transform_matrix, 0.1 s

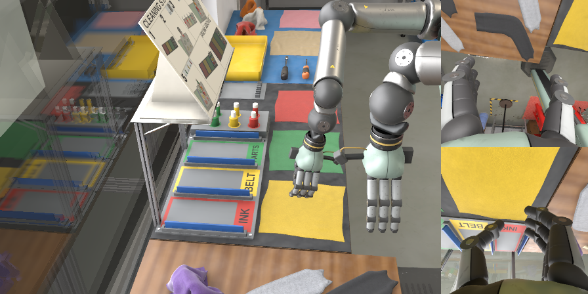R 524 83 130, 25 5 -97, -17 99 1, 36, tips 0 -28 145, 23 26 146, 0 26 147, -23 26 147. L 378 412 376, 0 0 -100, 0 -100 0, 126, tips 0 76 145, 23 -74 147, 0 -74 147, -23 -74 147. Base. Camera 583 1226 1097, 11 -81 -58, -99 -9 -7
right matrix: -0.954 -0.167 0.249 0.524 -0.160 0.986 0.049 0.083 -0.253 0.007 -0.967 0.130; gripper: 0.036; thumb: 0.000 -0.028 0.145; index: 0.023 0.026 0.146; middle: 0.000 0.026 0.147; ring: -0.023 0.026 0.147
left matrix: 1.000 0.000 -0.001 0.378 0.000 -1.000 -0.002 0.412 -0.001 0.002 -1.000 0.376; gripper: 0.126; thumb: 0.000 0.076 0.145; index: 0.023 -0.074 0.147; middle: 0.000 -0.074 0.147; ring: -0.023 -0.074 0.147
base: 0.000 0.000 0.000

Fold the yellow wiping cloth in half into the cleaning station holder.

right matrix: -0.954 -0.166 0.248 0.525 -0.159 0.986 0.048 0.083 -0.252 0.006 -0.968 0.130; thumb: 0.000 -0.027 0.145; index: 0.023 0.026 0.147; ring: -0.023 0.025 0.147
left matrix: 1.000 0.000 -0.002 0.380 0.000 -1.000 0.000 0.413 -0.002 0.000 -1.000 0.375
base: -0.045 0.034 -0.097
